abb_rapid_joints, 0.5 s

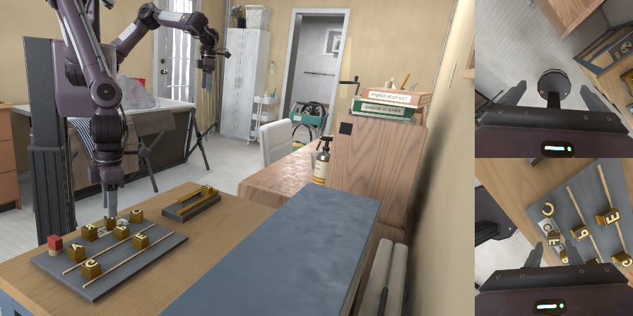R joints 2 137 -69 115 -17 23 -100, 181 -586 68, 0 0 -100, 33 -94 0, 44. L joints 142 6 -126 80 -74 55 155, 510 47 330, 0 0 -100, 0 -100 0, 110. Torso joints 721. Base. Camera 288 -1376 456, 25 92 -29, 97 -24 9
T_ROB_R: MoveAbsJ [1.8,137.1,-69.1,115.2,-17.2,23.4,-100.5], vmax, fine, tool0;
T_ROB_R: g_MoveTo 44.3;
T_ROB_L: MoveAbsJ [141.7,5.6,-126.0,79.5,-74.3,55.4,154.6], vmax, fine, tool0;
T_ROB_L: g_MoveTo 110.0;
Set_torso [721.1];
Set_base [0.0,0.0,0.0];

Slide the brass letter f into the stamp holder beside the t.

T_ROB_R: MoveAbsJ [0.2,132.0,-69.0,113.0,-16.7,20.3,-100.7], vmax, fine, tool0;
T_ROB_R: g_MoveTo 18.3;
T_ROB_L: MoveAbsJ [141.7,5.7,-126.0,79.6,-74.3,55.3,154.6], vmax, fine, tool0;
